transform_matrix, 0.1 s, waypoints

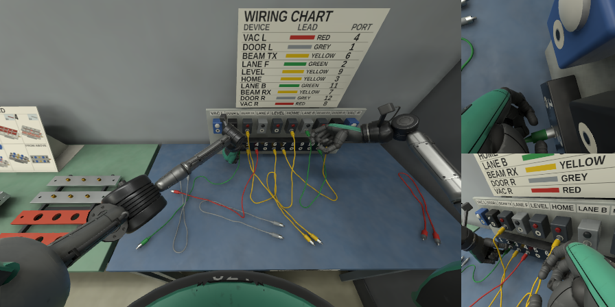R 484 -295 222, -22 72 -66, 97 25 -6, 12, tips 17 28 106, 17 66 108, 6 44 74, -10 41 66, -21 39 59. L 605 -40 73, 52 -57 -64, 4 -73 69, 11, tips 17 -28 107, 18 -66 108, 6 -43 75, -10 -40 66, -22 -39 60. Base. Head 0 45. Camera 89 -1 596, 70 0 -72, 0 -100 0
right matrix: -0.120 0.967 -0.224 0.484 0.647 0.248 0.721 -0.295 0.753 -0.058 -0.656 0.222; gripper: 0.012; thumb: 0.017 0.028 0.106; index: 0.017 0.066 0.108; middle: 0.006 0.044 0.074; ring: -0.010 0.041 0.066; little: -0.021 0.039 0.059
left matrix: 0.855 0.043 0.517 0.605 0.382 -0.726 -0.572 -0.040 0.351 0.686 -0.638 0.073; gripper: 0.011; thumb: 0.017 -0.028 0.107; index: 0.018 -0.066 0.108; middle: 0.006 -0.043 0.075; ring: -0.010 -0.040 0.066; little: -0.022 -0.039 0.060
base: 0.000 0.000 0.000
head: -0.002 0.784

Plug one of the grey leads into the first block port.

right matrix: -0.118 0.967 -0.224 0.484 0.649 0.246 0.720 -0.295 0.752 -0.060 -0.657 0.222; thumb: 0.016 0.027 0.107; ring: -0.010 0.041 0.065
left matrix: 0.851 0.035 0.524 0.561 0.382 -0.726 -0.572 -0.012 0.360 0.687 -0.631 0.102; gripper: 0.012; thumb: 0.018 -0.028 0.107; ring: -0.009 -0.040 0.066; little: -0.021 -0.040 0.059
base: 0.000 0.000 0.001
head: -0.001 0.782
